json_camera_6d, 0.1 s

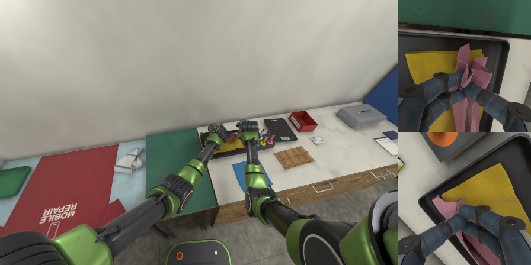R 260 18 983, -5 45 89, -27 86 -44, 0, tips 0 -8 142, 12 2 145, -12 4 145. L 79 46 959, -5 45 89, -20 -88 43, 0, tips 0 8 142, 12 -8 144, -12 -5 145. Base. Camera 1681, 0 -65 -76
{"right": {"position": [0.260, 0.018, 0.983], "rotation": [0.962, 0.261, -0.081, -0.269, 0.855, -0.443], "gripper": 0.000, "thumb": [0.000, -0.008, 0.142], "index": [0.012, 0.002, 0.145], "middle": [-0.012, 0.004, 0.145]}, "left": {"position": [0.079, 0.046, 0.959], "rotation": [-0.979, 0.155, -0.132, -0.197, -0.880, 0.432], "gripper": 0.000, "thumb": [0.000, 0.008, 0.142], "index": [0.012, -0.008, 0.144], "middle": [-0.012, -0.005, 0.145]}, "base": [0.000, 0.000, 0.000]}

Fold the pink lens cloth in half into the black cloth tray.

{"right": {"position": [0.266, 0.055, 0.984], "rotation": [0.962, 0.261, -0.082, -0.270, 0.854, -0.444], "gripper": 0.000, "thumb": [0.000, 0.003, 0.137], "index": [0.012, -0.006, 0.140], "middle": [-0.012, -0.007, 0.140]}, "left": {"position": [0.085, 0.083, 0.960], "rotation": [-0.979, 0.154, -0.133, -0.197, -0.879, 0.434], "gripper": 0.000, "thumb": [0.000, -0.004, 0.137], "index": [0.012, 0.001, 0.141], "middle": [-0.012, 0.007, 0.140]}, "base": [0.000, 0.000, 0.000]}
